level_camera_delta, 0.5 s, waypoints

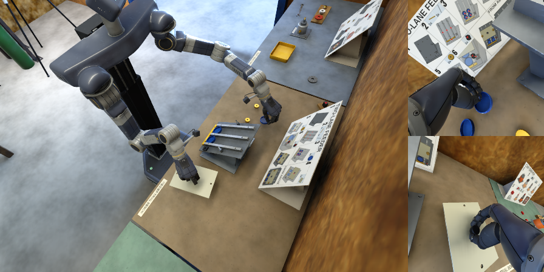R -135 921 368, 3 100 -2, 46 -4 -89, 17, tips 14 30 124, 23 60 125, 7 64 125, -10 43 56, -22 42 51. L 247 948 667, 3 100 -2, -68 3 73, 0, tips 15 -40 124, 24 -52 125, 6 -50 125, -10 -40 61, -21 -40 55. Base. Camera 1008, -8 84 53, 100 10 0

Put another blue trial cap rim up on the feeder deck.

R500499500500500500485t504524491i498488496m499487495r500499500l501500501 L408398476487493482500t501488496i498506498m500506497r500499496l500499497 B500500500
